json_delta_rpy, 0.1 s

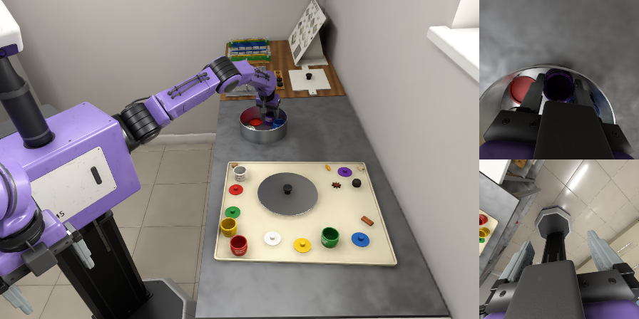R 401 -137 370, 0 0 -100, 0 -100 0, 94. L 50 873 41, -10 31 -95, 95 31 0, 49. Base. Camera 840 -132 857, -54 54 -64, 74 67 -6

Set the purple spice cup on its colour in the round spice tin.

{"left": {"position": {"x": 0.5, "y": 0.1, "z": 0.4}, "grip": 0.41}}
